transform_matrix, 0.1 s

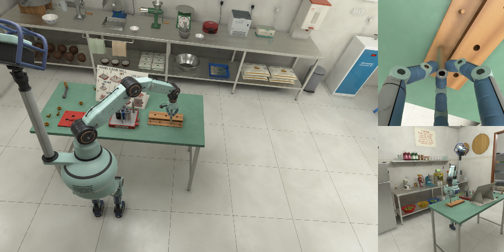R 367 -516 111, 0 0 -100, 99 -11 0, 12, tips 0 -14 146, 14 8 146, -10 6 145. Base. Camera -977 -458 1437, 68 -11 -73, -3 -99 11
matrix: 0.109 0.994 0.003 0.367 0.994 -0.109 0.000 -0.516 0.000 0.003 -1.000 0.111; gripper: 0.012; thumb: 0.000 -0.014 0.146; index: 0.014 0.008 0.146; middle: -0.010 0.006 0.145
base: 0.000 0.000 0.000

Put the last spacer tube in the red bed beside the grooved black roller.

matrix: 0.109 0.994 0.003 0.367 0.994 -0.109 0.000 -0.516 0.000 0.003 -1.000 0.113; gripper: 0.000; thumb: 0.000 0.001 0.138; index: -0.006 -0.003 0.134; middle: 0.007 -0.004 0.134
